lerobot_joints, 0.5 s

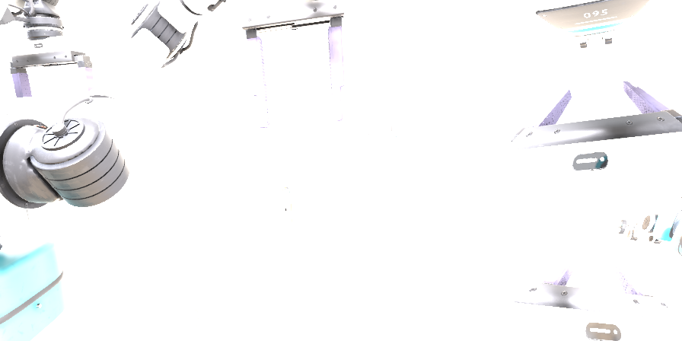R joints 127 1 56 104 44 104 57, 140 -515 1253, -3 -3 -100, 0 100 -3, 88. L joints 142 9 -93 87 -39 97 -100, 304 -21 1254, 0 0 -100, 0 100 0, 128. Torso joints 392. Camera -357 -537 1280, 96 17 -20, 16 -98 -7
{"right_j1.pos": 126.8, "right_j2.pos": 0.6, "right_j3.pos": 55.8, "right_j4.pos": 103.8, "right_j5.pos": 43.8, "right_j6.pos": 104.2, "right_j7.pos": 56.7, "right_grip.pos": 68, "left_j1.pos": 142.1, "left_j2.pos": 8.8, "left_j3.pos": -93.3, "left_j4.pos": 87.0, "left_j5.pos": -38.7, "left_j6.pos": 97.1, "left_j7.pos": -99.9, "left_grip.pos": 100, "t1.pos": 392.0}

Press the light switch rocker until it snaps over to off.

{"right_j1.pos": 114.0, "right_j2.pos": -2.6, "right_j3.pos": 56.5, "right_j4.pos": 105.2, "right_j5.pos": 51.9, "right_j6.pos": 91.0, "right_j7.pos": 62.5, "right_grip.pos": 0, "left_j1.pos": 142.1, "left_j2.pos": 8.9, "left_j3.pos": -93.3, "left_j4.pos": 87.1, "left_j5.pos": -38.7, "left_j6.pos": 97.1, "left_j7.pos": -99.8, "left_grip.pos": 100, "t1.pos": 392.5}
